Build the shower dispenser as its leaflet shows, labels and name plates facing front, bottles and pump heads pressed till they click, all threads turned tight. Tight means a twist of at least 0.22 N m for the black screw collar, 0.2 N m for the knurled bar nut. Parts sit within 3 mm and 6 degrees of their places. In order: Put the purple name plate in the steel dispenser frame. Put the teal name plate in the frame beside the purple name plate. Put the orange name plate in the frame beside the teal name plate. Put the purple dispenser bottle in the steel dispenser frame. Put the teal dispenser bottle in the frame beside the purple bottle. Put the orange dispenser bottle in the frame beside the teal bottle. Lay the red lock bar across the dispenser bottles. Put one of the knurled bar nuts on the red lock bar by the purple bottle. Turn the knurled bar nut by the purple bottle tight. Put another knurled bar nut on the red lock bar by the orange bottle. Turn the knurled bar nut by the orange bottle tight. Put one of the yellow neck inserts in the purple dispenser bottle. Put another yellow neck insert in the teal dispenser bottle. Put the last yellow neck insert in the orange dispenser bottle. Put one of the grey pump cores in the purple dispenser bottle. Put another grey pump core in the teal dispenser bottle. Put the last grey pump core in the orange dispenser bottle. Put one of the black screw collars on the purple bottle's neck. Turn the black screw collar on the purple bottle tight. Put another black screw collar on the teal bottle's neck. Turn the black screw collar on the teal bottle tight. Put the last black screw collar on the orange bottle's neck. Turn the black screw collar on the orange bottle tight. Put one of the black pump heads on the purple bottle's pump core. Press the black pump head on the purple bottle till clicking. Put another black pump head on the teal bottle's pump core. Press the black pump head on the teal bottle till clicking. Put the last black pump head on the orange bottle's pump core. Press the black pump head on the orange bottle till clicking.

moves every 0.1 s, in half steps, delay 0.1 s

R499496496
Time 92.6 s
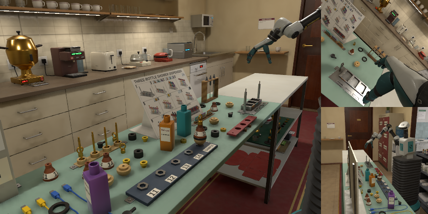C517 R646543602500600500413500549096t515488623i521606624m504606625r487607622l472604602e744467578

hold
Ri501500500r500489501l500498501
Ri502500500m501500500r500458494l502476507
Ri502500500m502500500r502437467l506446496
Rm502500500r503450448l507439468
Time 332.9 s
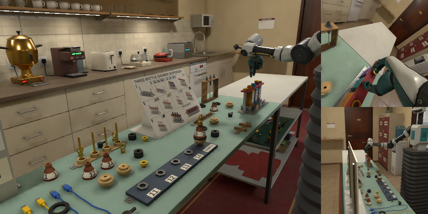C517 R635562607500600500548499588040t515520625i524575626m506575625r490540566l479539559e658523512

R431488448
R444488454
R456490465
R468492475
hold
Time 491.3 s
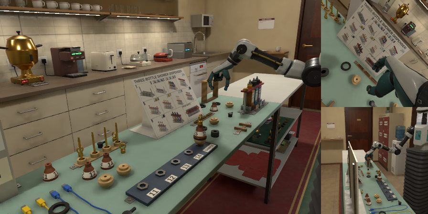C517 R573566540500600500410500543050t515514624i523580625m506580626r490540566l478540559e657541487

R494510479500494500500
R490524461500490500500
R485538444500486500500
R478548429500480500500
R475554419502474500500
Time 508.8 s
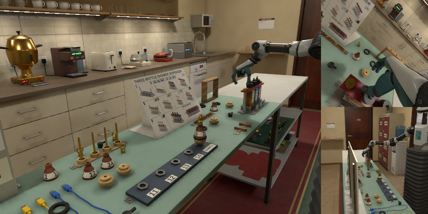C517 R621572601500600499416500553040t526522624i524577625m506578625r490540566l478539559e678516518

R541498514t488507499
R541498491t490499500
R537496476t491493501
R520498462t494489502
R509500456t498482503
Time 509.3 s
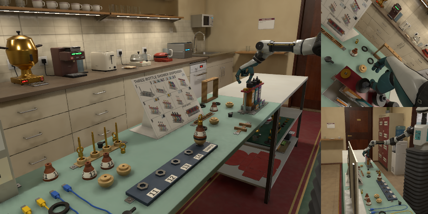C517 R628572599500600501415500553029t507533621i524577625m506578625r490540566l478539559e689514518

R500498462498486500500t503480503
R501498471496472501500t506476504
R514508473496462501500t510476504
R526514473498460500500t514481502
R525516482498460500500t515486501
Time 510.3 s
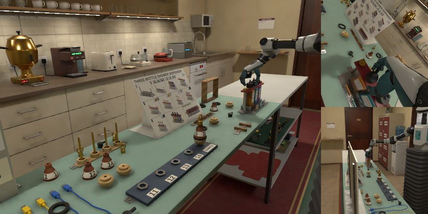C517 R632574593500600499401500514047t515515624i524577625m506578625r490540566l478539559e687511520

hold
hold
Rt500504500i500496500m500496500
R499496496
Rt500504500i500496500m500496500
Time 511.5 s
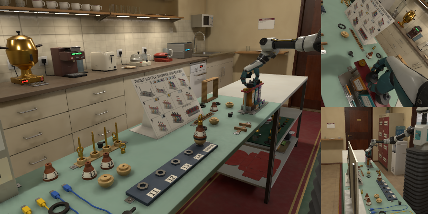C517 R632574593500600499401500514032t515523624i524571625m506570625r490540566l478539559e687511520

Rt503528490i499486496m499486494
Rt503528491i498485496m500485495r500500497l501500497
R499494496502502500500r500500497
R501494496502516500500m500486495l500501498
R501494496500530500500t503528490r500500497l500500498
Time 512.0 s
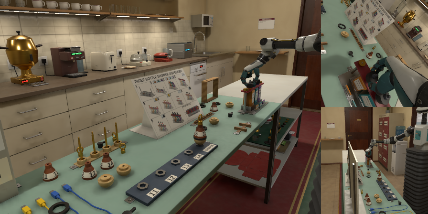C517 R632574594500600500401500515029t515525624i524570625m506569625r490540561l479539555e689511520

R501494496500540500500
R501496496500542500500t506532488i498483496m500484494r500501497l500501498
R499494496502542500500t508536486i498482495m499482493l500501498
R499494496500544500500t510539483i497480494m499479491r500501498
R500496498500544500500t511539483r500501498l500501499
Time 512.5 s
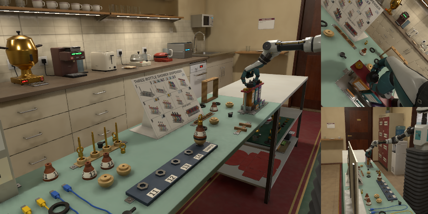C517 R632574593500600500411500547028t510526624i525568625m506569625r490541558l479540552e699511518

R502496498500544500500
R502496498500544500500t513539483r500501499
R502496498500544500500
R502494498500544498500t516539483r499502499
R502494498500542498500
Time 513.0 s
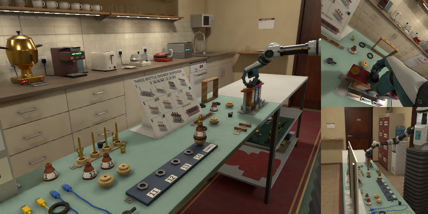C517 R631574593499600500434500575027t507526623i525567625m506570625r490542556l478541551e702515515

R504494497500530498500t519539482
R504494497502516500500
Rt521540482
hold
hold
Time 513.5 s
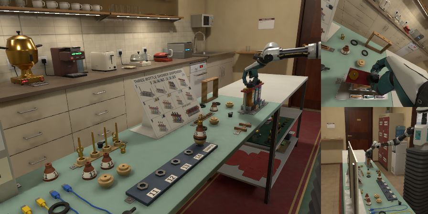C517 R631574593499600500446499584026t507527623i525567625m507570625r489543556l478541551e701517514

R504496499498520498500t522540481i496482493m499478490
R504496497498536498500
R504496497500546498500
R504496497500546498500
R504496497500548498500m497476489
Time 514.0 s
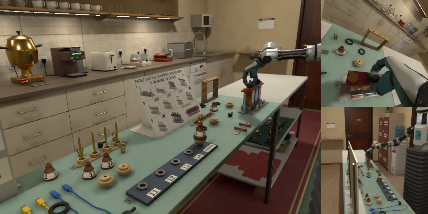C517 R631574593499600500464500593027t511526624i525566625m508571625r489543556l478541551e697522511

R508496499500546498500t515539481
R514496498500532498500t491521490i498487495m498480492
Rt490506499i498485495m498479492
Rt490504500i499485495
Rt491506499i499483495m497479492
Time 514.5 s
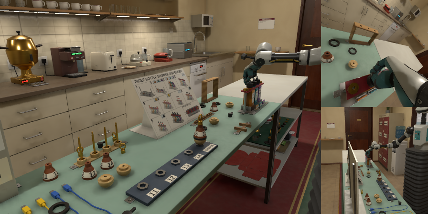C517 R630574594499600501487499599000t529558612i522561624m508565625r489543556l478541551e692525510

R512498486497502496500t491507497i498481493m497477490
Rt491509496i497479492
Rt492510495i496478491m498475488
Rm494476489
R503494493500500500500i497477491m497476489
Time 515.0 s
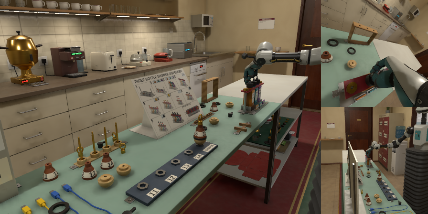C517 R630573594499600501487499599000t527559613i522563626m504564626r489543556l478541551e692525510

Rt493509495
Ri500477491
Rt493510494i500477491
hold
Rt493511493i497475490m505482490
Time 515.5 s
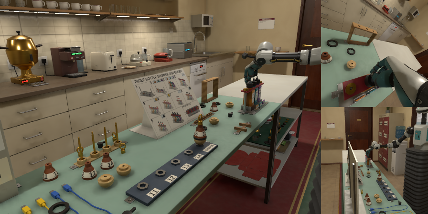C517 R631573595499600502487498599000t528559614i525563626m500558625r489543556l478541551e692525510

Rt496510494i494477490
Rt492498501i493486495m503489494r500498502l500500501
Rt489473508i494503499m500507499r501496504l501498506
Rt489462509i497515500m500516500r500499506l501498505
Rt487456508i500517501m501518500r500499505l500499503
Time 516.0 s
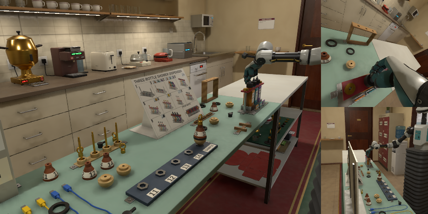C517 R631572595499600502488498599000t525551616i524562625m505563625r490540559l478540555e691525510

Rt488461505i500513501m501514501l500500502
Rt488465502m501505500r500500502
Rt493478501r500500502
Rt501502501m500499500r500500502l500500502
R497496496t504511501i500499499m500499500r500500502
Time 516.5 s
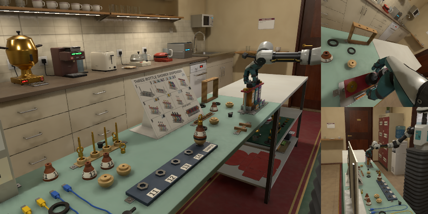C517 R631573594499600501488499599061t511503623i524579627m507578625r490540564l478540558e691525510

Rt504512501r500500502
Rl501500501
hold
hold
hold
hold
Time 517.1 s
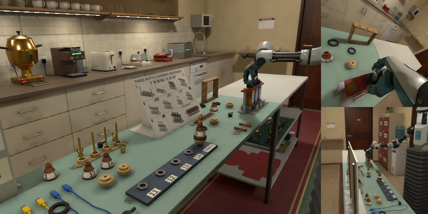C517 R631573594499600501488499599047t515516624i524577626m506578625r490540566l479539560e691525510

R500496500
hold
hold
hold
R502460498
R502430498
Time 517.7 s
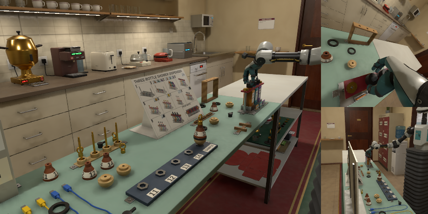C517 R631571594499600501488499599047t515516624i524577626m506578625r490540566l479539560e692524511

R500436498
R499472496
hold
hold
hold
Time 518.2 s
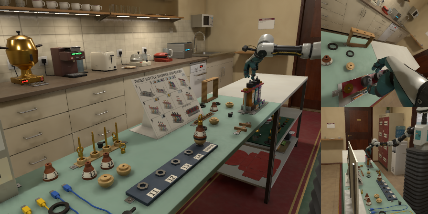C517 R631563594499600501488499599047t515516624i524577626m506578625r490540566l479539560e694520513

hold
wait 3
R501496496500486500500
R501496496500472500500
R504496497502464500500
R502496498500464500500
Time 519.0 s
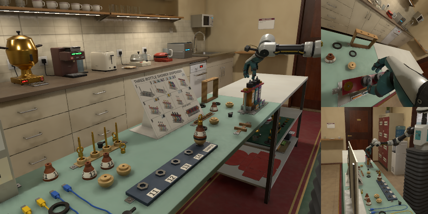C517 R631563594499600501473499596047t515516624i524577626m506578625r490540566l479539560e699516515

R501496496500464500500
R499496496500464500500
R501498496500462500500
R501496496500462500500
R501494496500464500500
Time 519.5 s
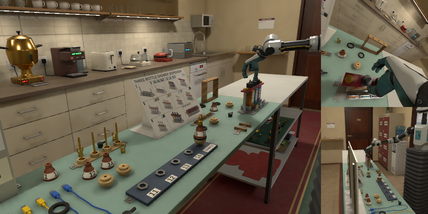C517 R631563594499600501444499583047t515516624i524577626m506578625r490540566l479539560e705508518

R501496496500464500500
R501496496500464500500
R503496495500464498500
R503496495500464498500
R501502496498466500500
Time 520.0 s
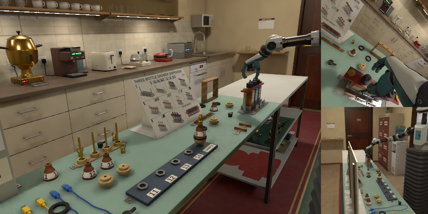C517 R632563593500600500421500561047t515516624i524577626m506578625r490540566l479539560e706502520

R500528498498478500500
R499556496500490500500
R499556494
R499532496
R500510498
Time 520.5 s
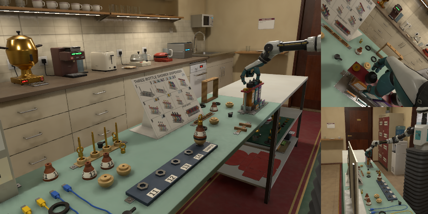C517 R632573593500600500415500553047t515516624i524577626m506578625r490540566l479539560e700511518

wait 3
R499496496
hold
hold
R501494496
hold
hold
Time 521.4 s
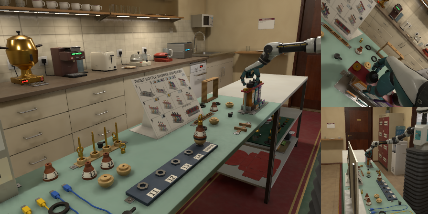C517 R632574593500600500415500553047t515516624i524577626m506578625r490540566l479539560e700511517

R499498496
hold
hold
R499496496500496500500
R502496498500478500500
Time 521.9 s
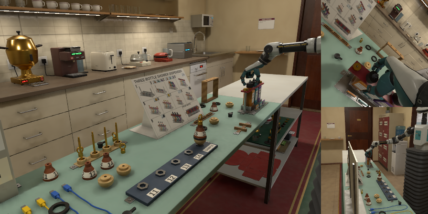C517 R632574593500600500415500552047t515516624i524577626m506578625r490540566l479539560e700511517

R502496498500456500500
R500494498500442500500
R497494496500442500500
R497494496500462500500
hold
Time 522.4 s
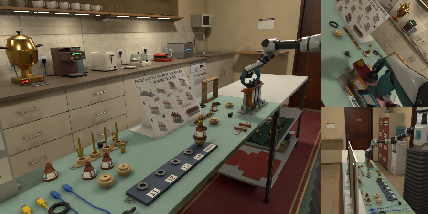C517 R632574594500600500402500517047t515516624i524577626m506578625r490540566l479539560e688511520

hold
hold
hold
hold
R501496496
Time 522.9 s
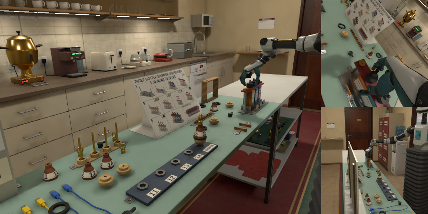C517 R632574593500600499401500514047t515516624i524577626m506578625r490540566l479539560e687511520

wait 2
Rt500504500i500495500m500495500
hold
R501496496t500504500i500494500m500495500
Rt500504500i500494500m500495500
Rt500504500i499499500m500495500
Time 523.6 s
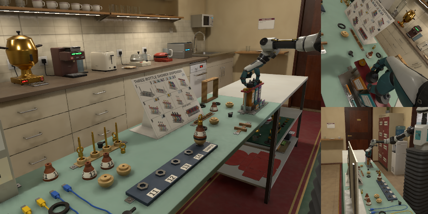C517 R632574593500600500401500514036t515520624i524572626m506572625r490540566l479539560e687511520

Rt500504500m499500500
Rt500504500m500501500
Rt500504500
Rt501513497i499491498m500491497r500500499l500500499
Rt502527491i499483496m499483494r500500497l500500497
Rt504538483i498476493m499478491
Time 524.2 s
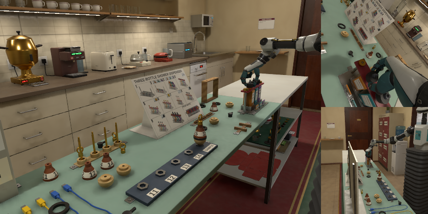C517 R632574593500600500401500514030t515526624i523572625m506571625r490540566l479539559e687511520

Rr500500497l501500497
Rt504532488i497481495m500482494r500500497l501501498
R501494496500514500500t503527491i497483496m500485495l501501498
R501494496500528500500i497483495r500500497l500500498
R503496493502536500500t504530489i497482495m500484494l500500498
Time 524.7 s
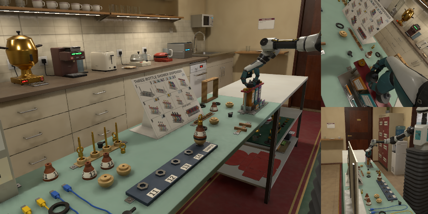C517 R632574593500600499403500526028t512526624i525570626m506569625r490540560l479540554e691511520

R503496495502538500500t506534487i497481494m500482493r500501497l500500498
R501496496500540500500t509537484i496479493m499480491r500501497l500501498
R502496498500540500500t512538482i496478492m499478490l500501498
R502496498500540500500t514538483i496479493r500501498
R502494498500540500500t516538483l500501499
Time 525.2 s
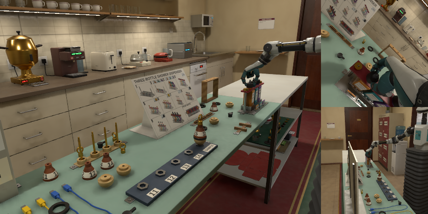C517 R632574593500600499415500553027t507527623i525568625m507570625r490541557l478541551e700511517

R504494497500540500500
R504494499502538500500t519539482m498477490r499502499
R504494499502526498500
Rt522539482m497476489
Rt524539482m497475489
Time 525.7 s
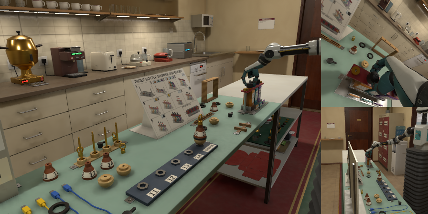C517 R631574593499600500429500570026t504528623i526566625m508571625r490543556l478542551e702513516

hold
Rt525539481i495481493
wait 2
Rt513522494i497490497m498487496
Rt499500500i500499500m500499500
Rt499498500i500502500m500502500
Rt500496500i500504500m500503500
Rt503489500i500510500m499509499r500499502l500499501
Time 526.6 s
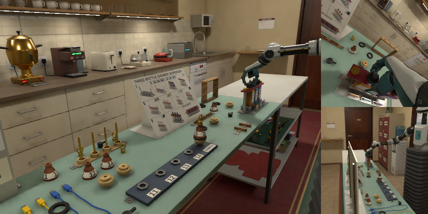C517 R632574593500600500429500571032t506525623i527570625m509574626r490543556l478542551e702513516

Rt506487500i498513499m499511499r501496503l501498505
Rt507492501i497510500m498506500r500499505l500499503
Rt506497501i498503500m499499500r500499503l501499505
R499484496i499498501r500501505l501499504
R499464496t502501500
